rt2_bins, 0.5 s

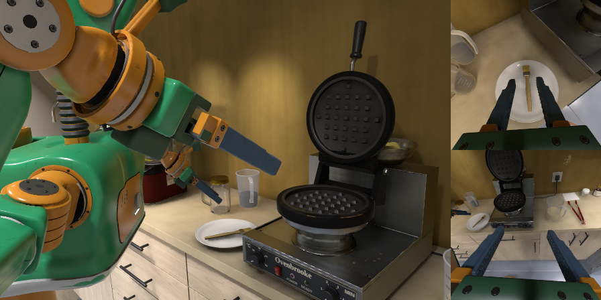R 320 -204 417, 56 66 -50, 68 -71 -18, 80. L 257 406 142, 68 18 -71, 26 -96 0, 38. Camera 316 -559 495, -2 98 -21, 100 1 -5

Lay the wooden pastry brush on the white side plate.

0 128 128 128 128 128 128 0 127 129 133 128 128 128 134
